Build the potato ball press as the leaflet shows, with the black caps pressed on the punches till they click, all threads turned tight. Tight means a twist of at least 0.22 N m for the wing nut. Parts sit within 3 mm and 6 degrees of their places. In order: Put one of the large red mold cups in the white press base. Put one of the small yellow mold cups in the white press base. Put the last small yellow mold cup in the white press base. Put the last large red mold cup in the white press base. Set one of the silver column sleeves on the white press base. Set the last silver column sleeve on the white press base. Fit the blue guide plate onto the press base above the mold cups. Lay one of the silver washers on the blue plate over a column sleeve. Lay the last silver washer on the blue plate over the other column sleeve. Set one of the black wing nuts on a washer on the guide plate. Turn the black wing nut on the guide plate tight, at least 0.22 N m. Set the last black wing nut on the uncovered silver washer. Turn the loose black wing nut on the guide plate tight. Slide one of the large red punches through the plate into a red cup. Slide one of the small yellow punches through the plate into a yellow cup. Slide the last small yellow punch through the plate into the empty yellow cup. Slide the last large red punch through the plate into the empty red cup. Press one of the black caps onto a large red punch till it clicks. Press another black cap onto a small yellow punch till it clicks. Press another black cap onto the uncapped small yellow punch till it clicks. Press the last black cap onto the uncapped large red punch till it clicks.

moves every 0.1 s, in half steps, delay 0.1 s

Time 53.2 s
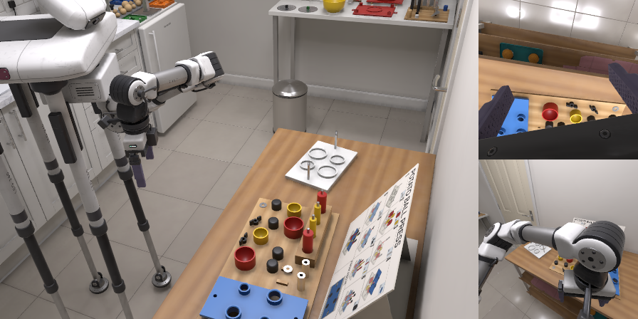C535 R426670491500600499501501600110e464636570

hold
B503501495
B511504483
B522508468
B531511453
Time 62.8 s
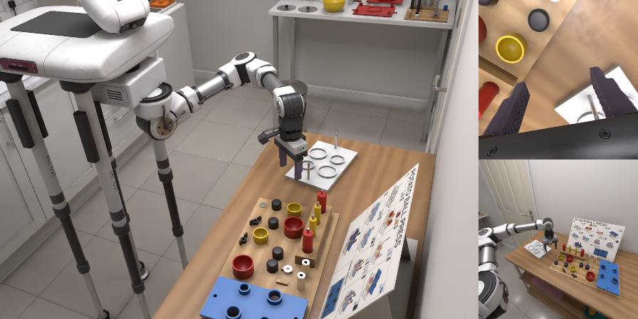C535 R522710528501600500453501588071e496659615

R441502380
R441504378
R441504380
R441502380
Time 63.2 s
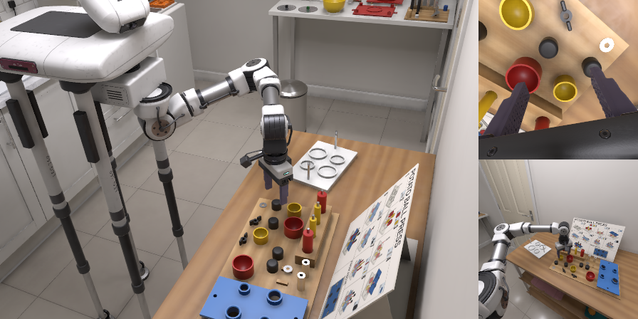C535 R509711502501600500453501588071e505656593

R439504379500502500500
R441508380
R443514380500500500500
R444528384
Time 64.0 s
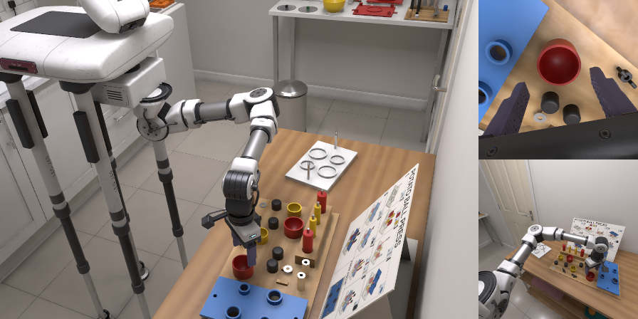C535 R487722460501600501453500589071e505660549

R500510498
hold
hold
R497516505500500502500
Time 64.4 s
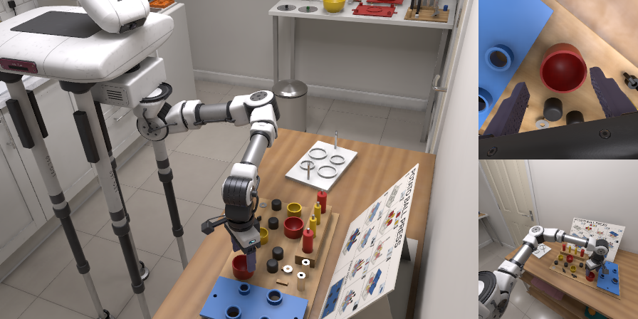C535 R487723459501600500454500589071e505660548

R492534509
R494542507500500502500
R497538504500500502475
R498524502
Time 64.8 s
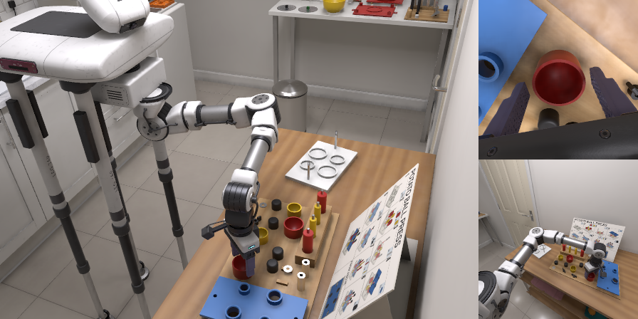C535 R486731461499600500453500588071e506664549

R500508500
hold
hold
hold
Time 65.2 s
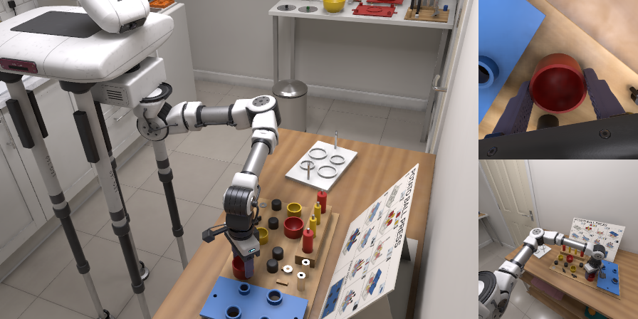C535 R486732461499600500453500588057e506665549

R500496500
R502478502
R504458509
R518434534
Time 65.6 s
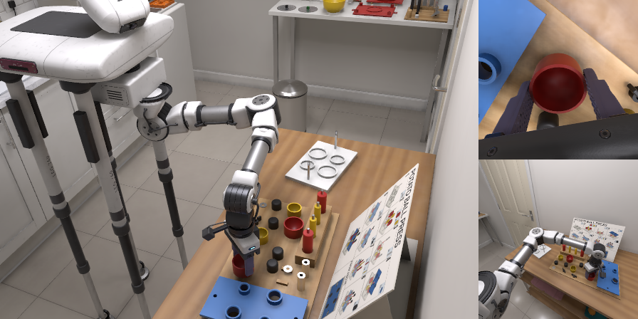C535 R487727462499600500453500589057e506663551

R534422564
R549430592
R554448605
R559462612
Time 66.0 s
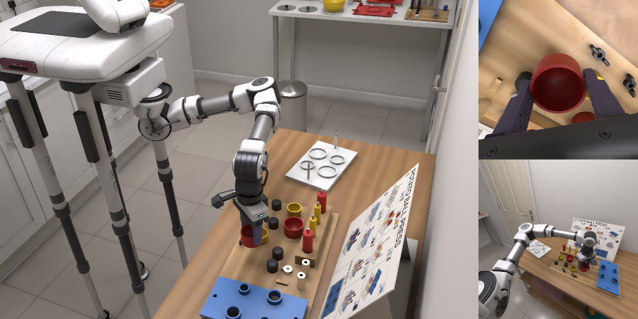C535 R496713479499600499453500589057e507656570

R560472614
R560478616
R560484616
R560488616
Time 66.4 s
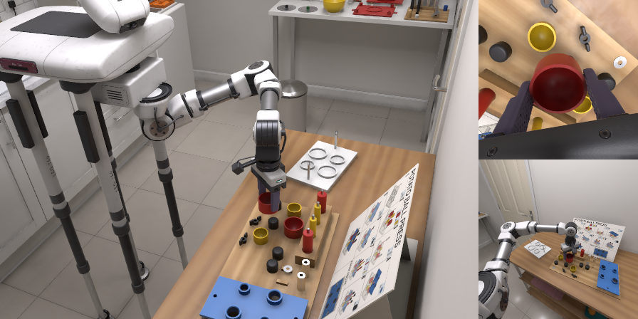C535 R509708504499600499454500589057e504655595

R562488617
R562488617
R560488616
R560490614
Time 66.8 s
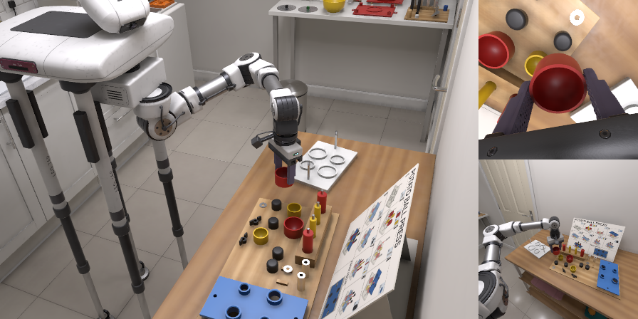C535 R523705530499600500454500589057e496657616

R562492617
R562496617
R562500617
R560506614
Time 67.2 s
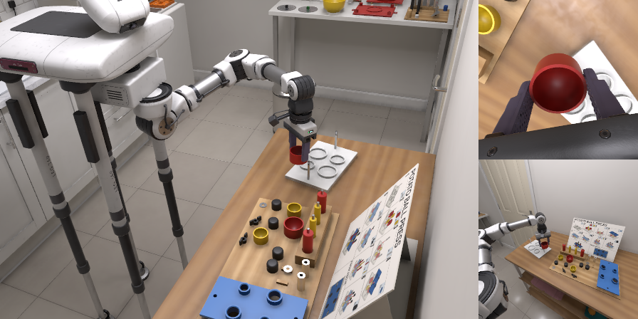C535 R536704555499600500454500589057e487660630

R560512614
R560524614
R559538610
R550562596
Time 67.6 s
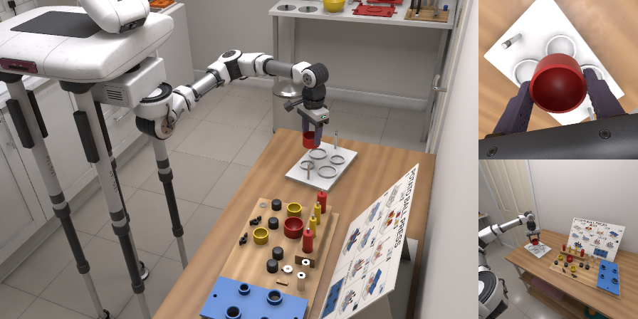C535 R549709580499600500454500589057e481665637

R542578576
R525572546500500498500
R511554518
R502528502
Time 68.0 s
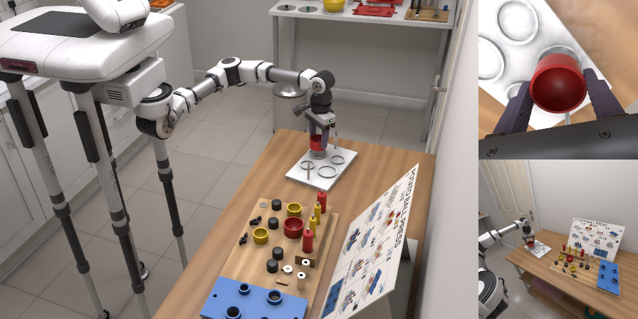C535 R555724591499600500454500589057e479672640

R500510498
hold
hold
R500508498
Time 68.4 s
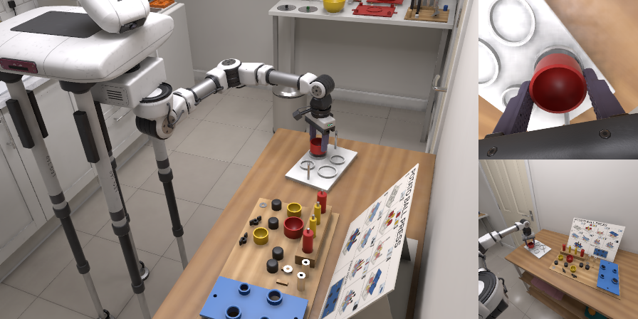C535 R555725591499600500454500589057e479673640

R498516500500500502500
R498522500
R500520500500500500512
R500512500
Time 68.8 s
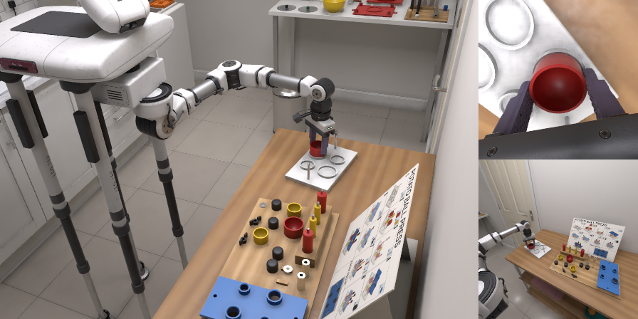C535 R555729591499600500454500589057e479675640

R500504500
hold
hold
hold
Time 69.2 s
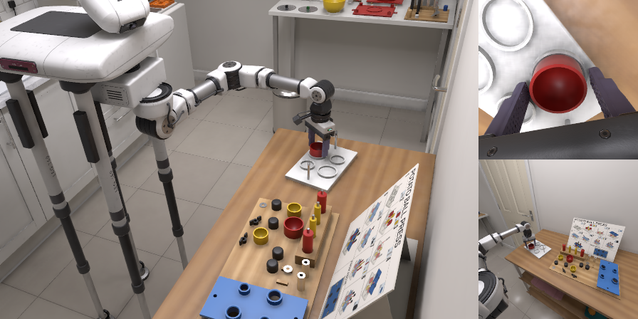C535 R555730591499600500454500589069e479675640

R500496500
R500478500
R497454495
R483426472
R469414443500500500488
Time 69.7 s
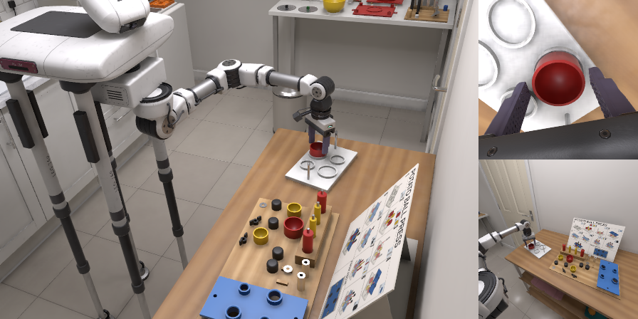C535 R554723590499600500453500588069e479670640

R452430413
R442458392e521478476
R436484383e528492471
R435498381
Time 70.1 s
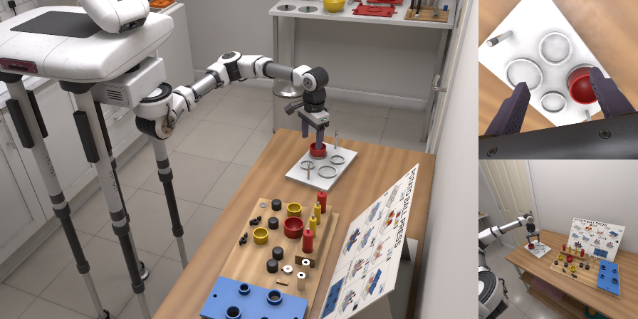C535 R543710570499600500453499589063e483665635

R435508381
R435516381
R435520381500500500500
R436522383
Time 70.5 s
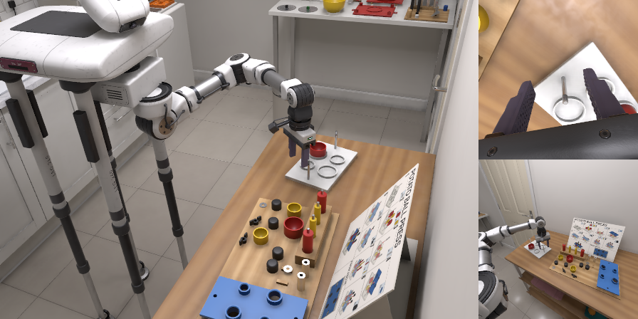C535 R529712544499600500453499588057e492663624

R436524383
R436526383
R436524383
R436524383498500500500
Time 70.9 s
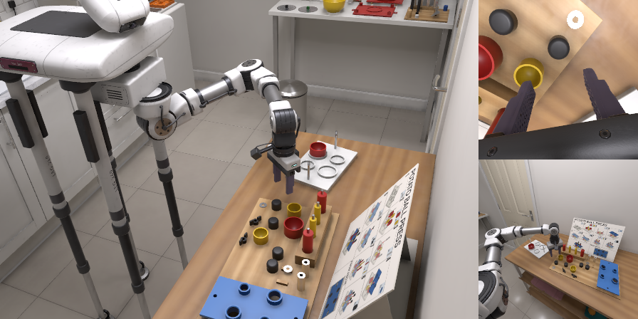C535 R515717519499600501453499588057e502663605

R436524383
R441522390
R454520415
R470516445
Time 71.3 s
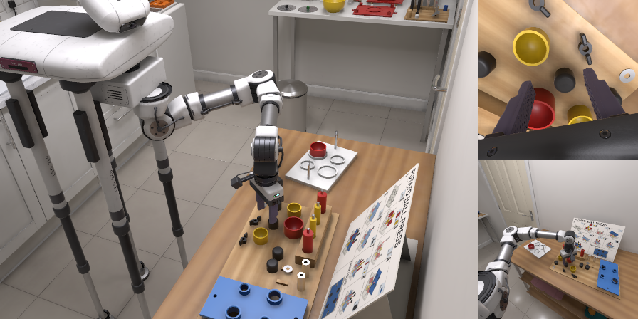C535 R502722494500600500453500588057e508664583

R487508475
R495502493
hold
hold
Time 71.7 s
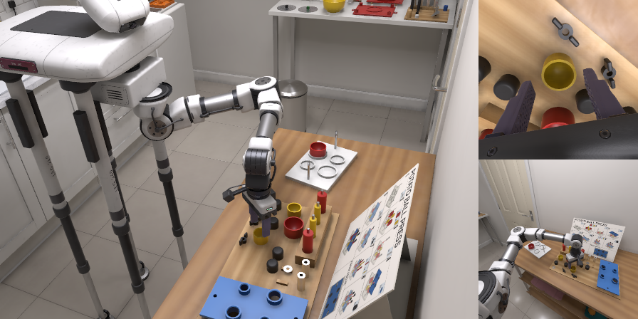C535 R499724489500600500453500588057e509664580

R502518502
R504534503500500498500
R504540501
R500536500500500500475
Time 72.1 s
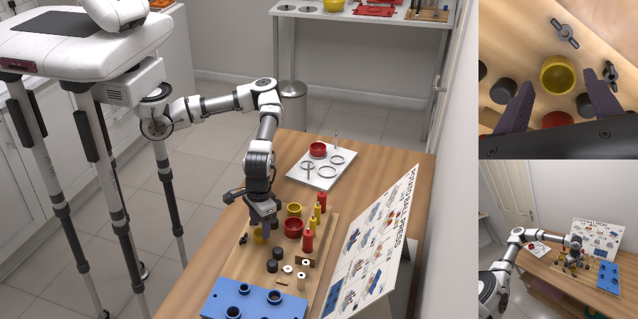C535 R499729490500600500453500588057e509667580

R500522500
hold
R500500500
hold
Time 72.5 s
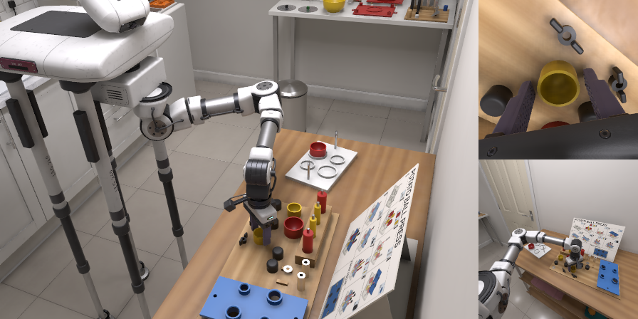C535 R499733490500600500453500588050e509668580

hold
R500496500
R502480500
R503456505500498500500
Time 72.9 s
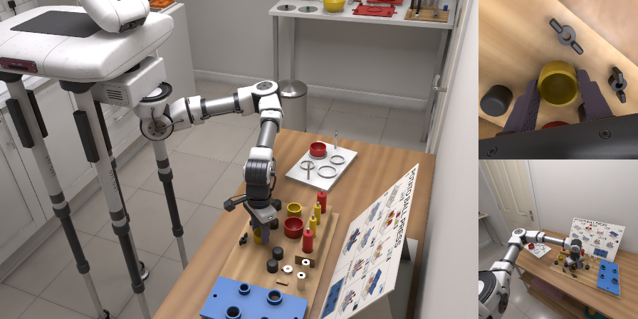C535 R499732490500600500453500588042e509667580

R516424520500492500500
R531402539500484500500
R548408563500472500500e481462562
R563428582500464500500
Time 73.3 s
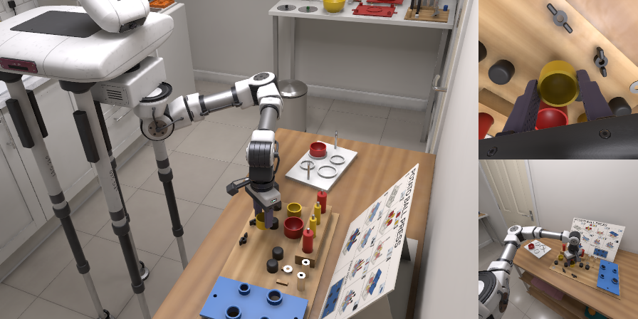C535 R504715496500600500446501584042e506659589

R575450595500458500500
R578466600500456500500
R579480602502454500500
R581490602502454500500
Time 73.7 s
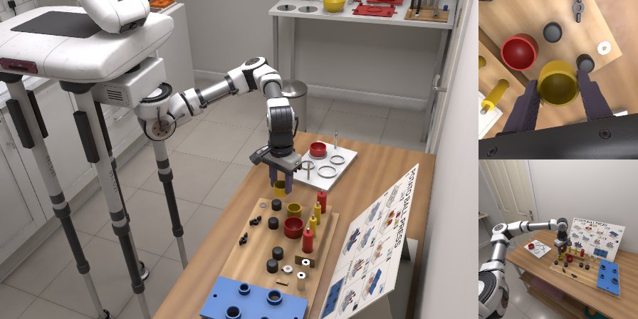C535 R520705516500600499422501563042e500656607

R583498605500454500500
R583504605500454500500
R581508604500454498500
R581510602502454498500
